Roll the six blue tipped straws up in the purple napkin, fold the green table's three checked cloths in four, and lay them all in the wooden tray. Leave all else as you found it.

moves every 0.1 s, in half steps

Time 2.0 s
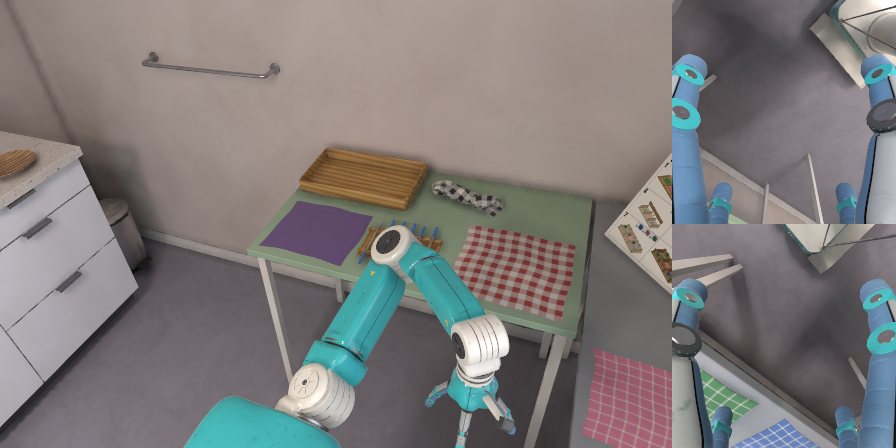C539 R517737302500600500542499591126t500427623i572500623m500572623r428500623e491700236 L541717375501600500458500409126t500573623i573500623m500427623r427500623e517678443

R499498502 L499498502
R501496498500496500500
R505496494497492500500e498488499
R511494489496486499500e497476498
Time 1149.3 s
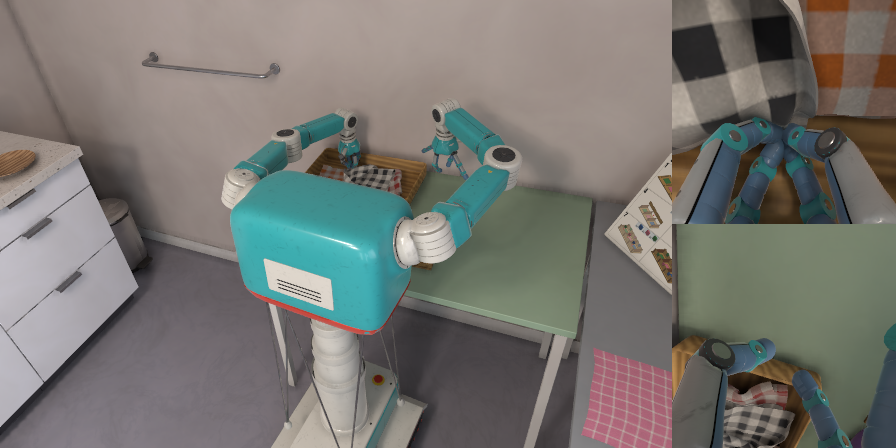C539 R571735608503599513418510443022t500482623i596500609m500518623r404500609e593691533 L495770674503599510410507457000t500507624i510500623m500493623r496500626e444708616

Lt500477484i472500479m500529478r530500472
Lr529500474
L498504499i473500480m500527479
hold
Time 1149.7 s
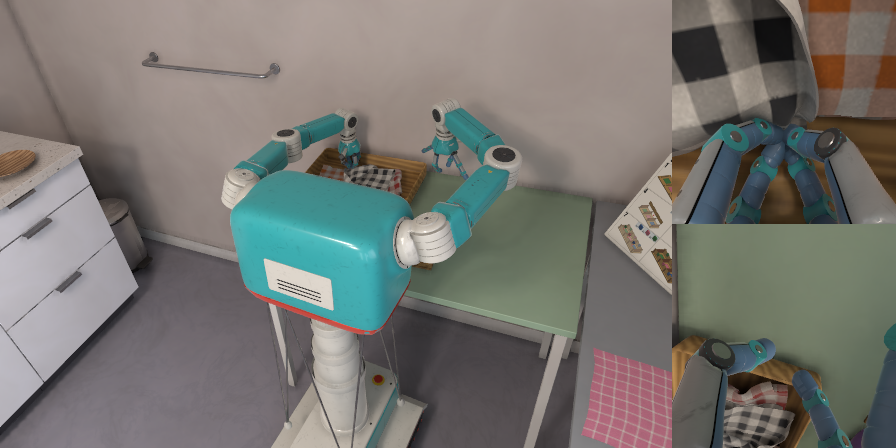C539 R571735608503599513418510443022t500482623i596500609m500518623r404500609e593691533 L495770674503599509410507457000t500507624i509500622m500495622r496500624e445708616

Lt500478485
hold
hold
hold
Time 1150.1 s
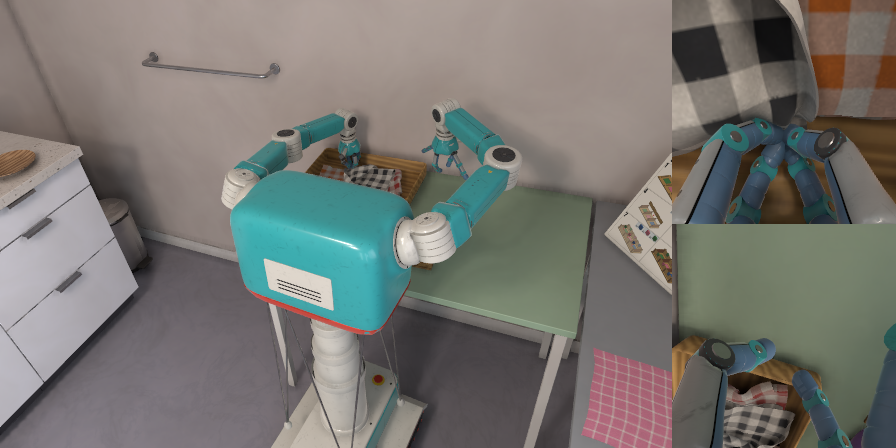C539 R571735608503599513418510443022t500482623i596500609m500518623r404500609e593691533 L495770674503599509410507457000t500507624i509500622m500495622r496500624e445708616

hold
hold
hold
hold
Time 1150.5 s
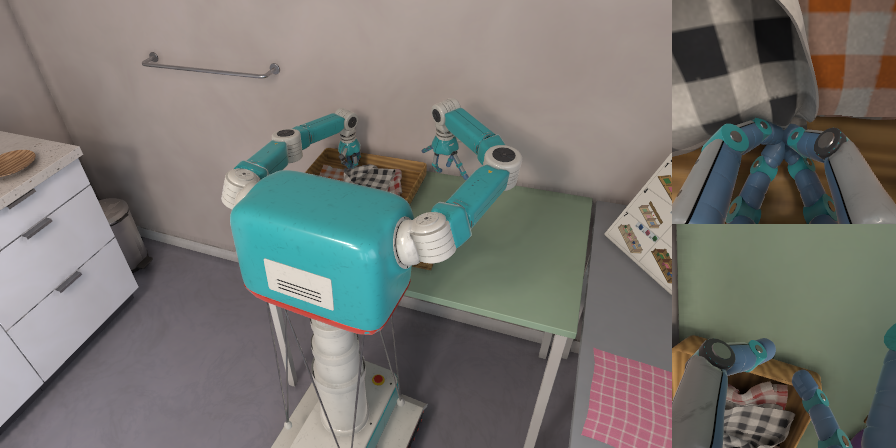C539 R571735608503599513418510443022t500482623i596500609m500518623r404500609e593691533 L495770674503599509410507457000t500507624i509500622m500495622r496500624e445708616

hold
L498506499
hold
hold
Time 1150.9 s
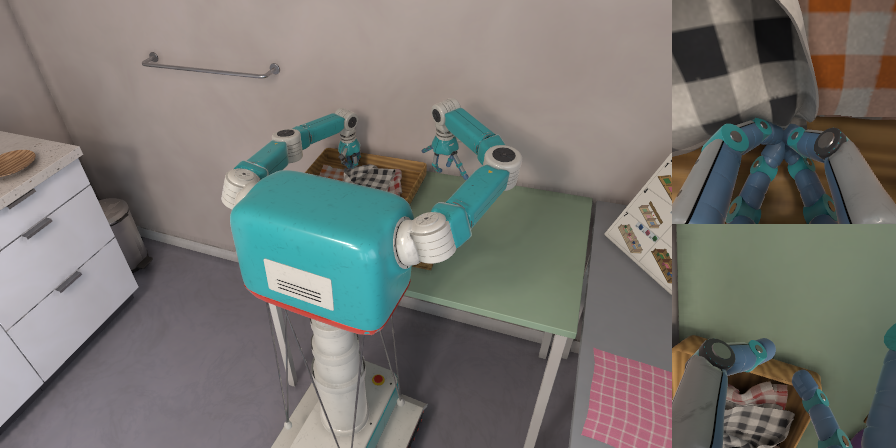C539 R571734608503599513418510443022t500482623i596500609m500518623r404500609e593691533 L495770674503599509410507457000t500507624i509500622m500495622r496500624e445708616

L498498499
hold
L498496496
L499490494
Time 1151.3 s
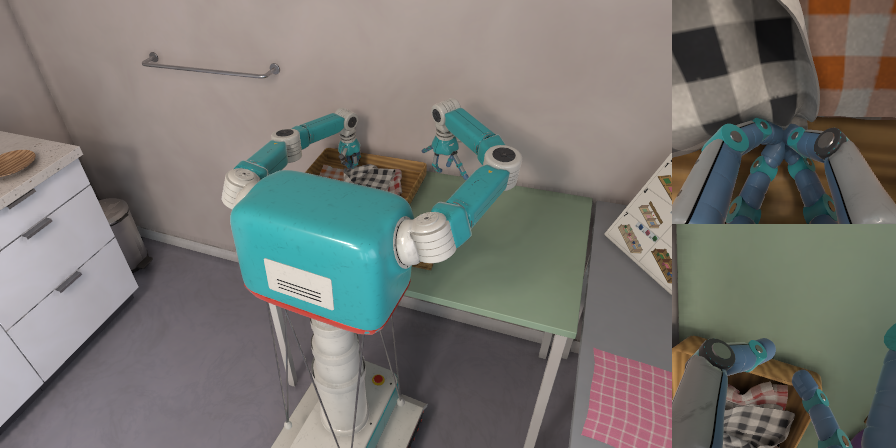C539 R571735608503599513418510443022t500482623i596500609m500518623r404500609e593691533 L495769674503600509410507457000t500507624i509500622m500495622r496500624e444708616

L498486496
L499482494
L501482493
L501484493
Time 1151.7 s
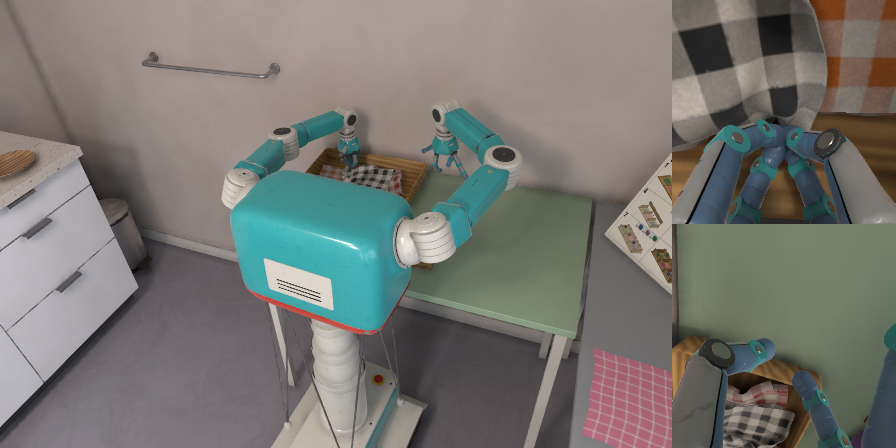C539 R571735608503599513418510443022t500482623i596500609m500518623r404500609e593691533 L495767673503600509410507457000t500505623i506500621m500495622r495500624e442707617

L501484493
L501484493i477500483r530500475
L502484491
L502486491
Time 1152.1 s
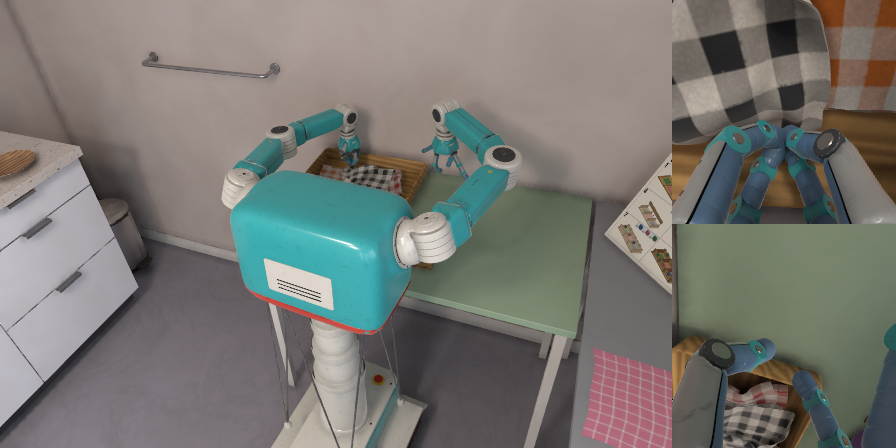C539 R571735608503599513418510443022t500482623i596500609m500518623r404500609e593691533 L496764671503599510410507457000t500505623i506500621m500495622r495500624e440706618

L501490496
L500492497
Lt500481488i480500486m500524483r527500479
Lt500488493i489500493m500515491r518500488
Lt500496497i499500499m500505497r507500495
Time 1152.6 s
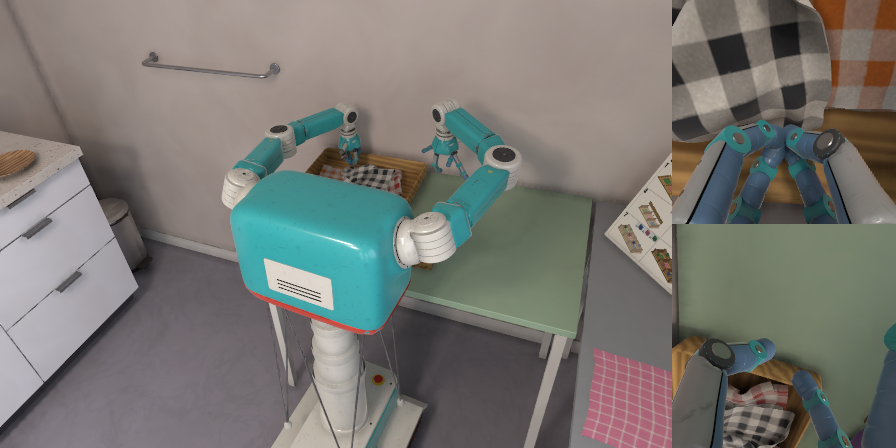C539 R571735608503599513418510443022t500482623i596500609m500518623r404500609e593691533 L496763671503600509410507457000t500506624i507500621m500494623r495500625e440705618

L498496499t500496497i500500499m500504498r506500496
Lt500496497i499500499m500503498r506500496
L500496497500504500500t500501498i502500499m500499498r501500497
L500496497500508500500t500509499i508500501m500490500r492500499
L498494496500514500500t500514499i512500501m500485500r485500499
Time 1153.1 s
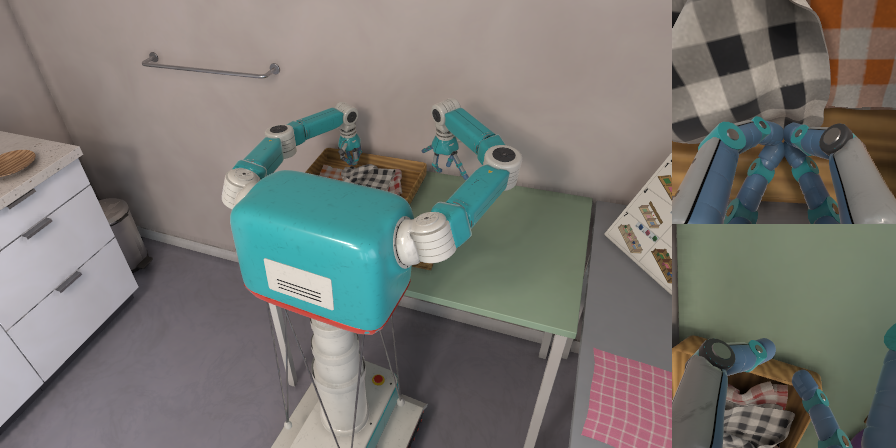C539 R571735608503599513418510443022t500482623i596500609m500518623r404500609e593691533 L496763671503600509409507459005t500510622i511500621m500491622r492500623e440705618

L496494495499518502500t500512500i511500502r486500500
L498494496499520502500
L498492496500522503500i503500501m500497501
L498492496500522503500r499500500
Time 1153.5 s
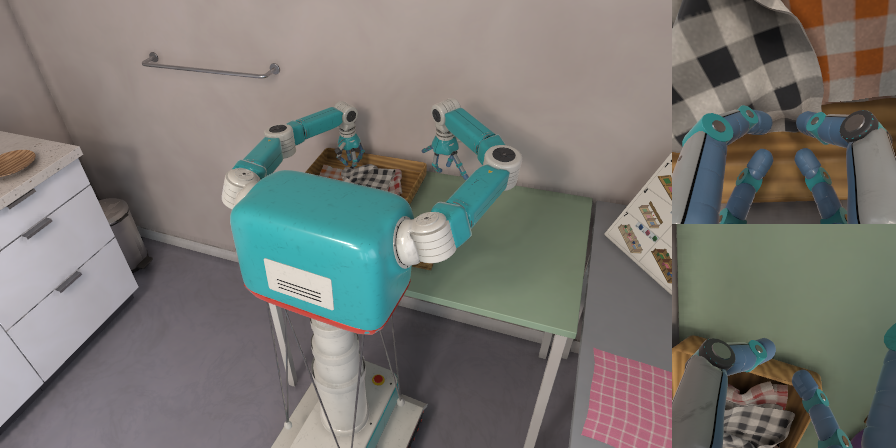C539 R571735608503599513418510443022t500482623i596500609m500518623r404500609e593691533 L496762670503600508404505474029t500522622i521500623m500479623r478500623e439705618

L496492495499524502500
L496492495499524502500t500499501
L498494496499522502500i499500500m500501500r501500500
L498494496499522502500
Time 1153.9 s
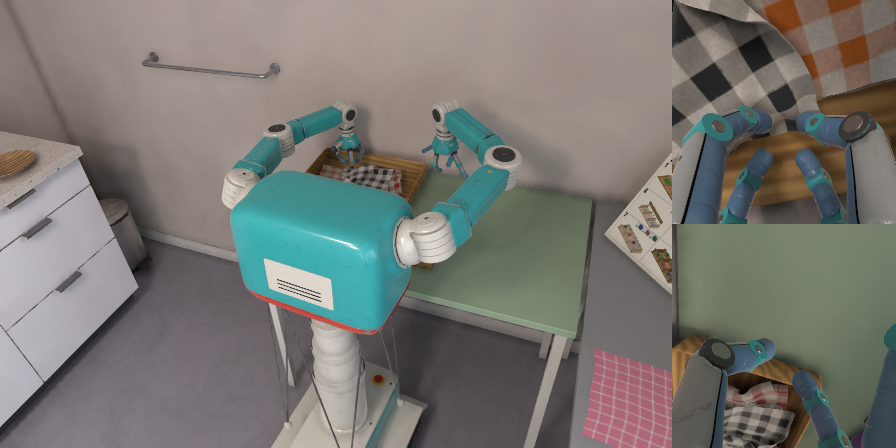C539 R571735608503599513418510443022t500482623i596500609m500518623r404500609e593691533 L495761670503600507400504491029t500521623i521500623m500479623r478500623e439704618

L498492496500524503500
L498492496500524503500
L496492495499522502500
L496494495499520502500
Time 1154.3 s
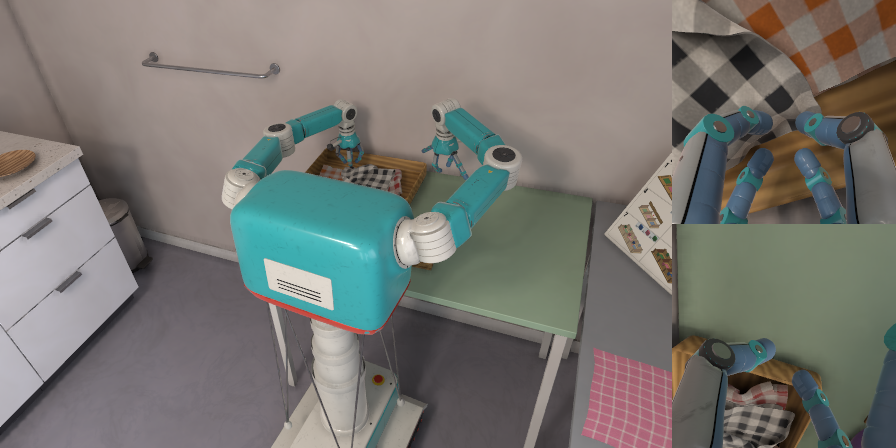C539 R571735608503599513418510443022t500482623i596500609m500518623r404500609e593691533 L495760669502600506400502509028t500521623i520500623m500479623r479500623e438704619

L497494498500518503500
L497494498500516503500
L500494497500510500500
L500496497500504500500
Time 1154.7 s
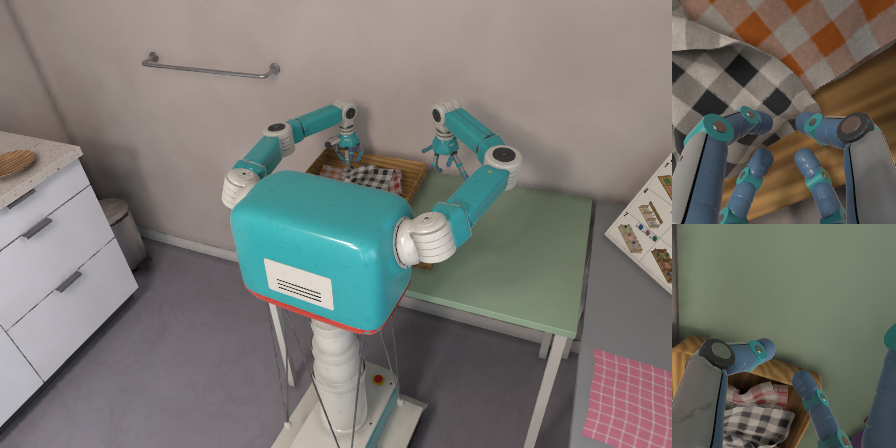C539 R571735608503599513418510443022t500482623i596500609m500518623r404500609e593691533 L494759669502600505402501520028t500521623i520500623m500479623r479500623e438704619

L498498499500502500500
hold
hold
Li506500500
Li508500501
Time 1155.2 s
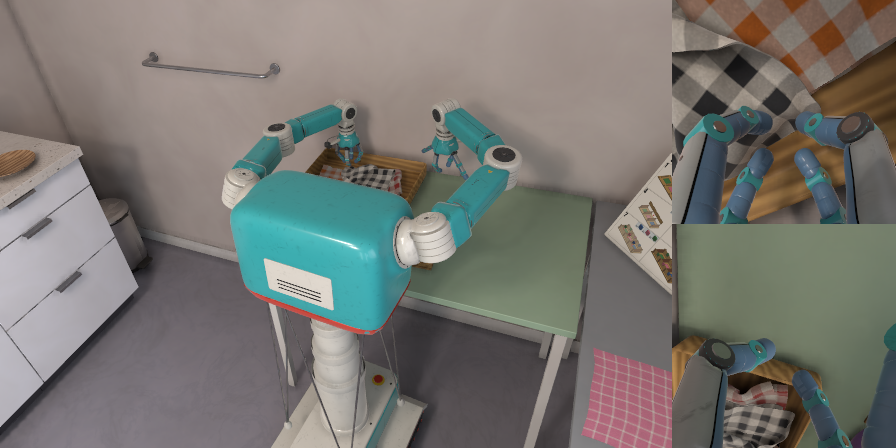C539 R571735608503599513418510443022t500482623i596500609m500518623r404500609e593691533 L494760669502600505402501521028t500521623i521500623m500479623r479500623e438704619

Li512500503
Li512500503
L500496497i512500502
Li512500501
